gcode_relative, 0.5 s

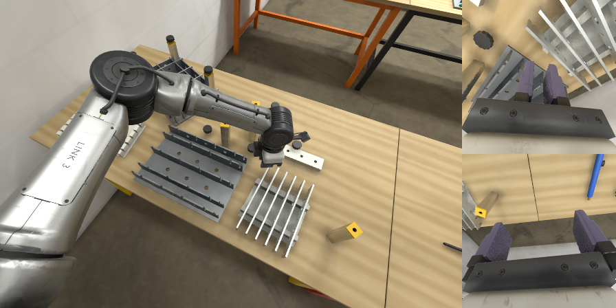R 480 -450 310, 0 0 -100, 0 -100 0, 94. L 536 39 146, 0 0 -100, -89 -46 0, 18. Base. Head 23 60. Camera 221 26 704, 46 19 -87, 39 -92 0

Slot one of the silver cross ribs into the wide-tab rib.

T2 G91 G1 X-28.4 Y-65.2 Z-14.4 A0.2 B0.0 C20.0 S17.9
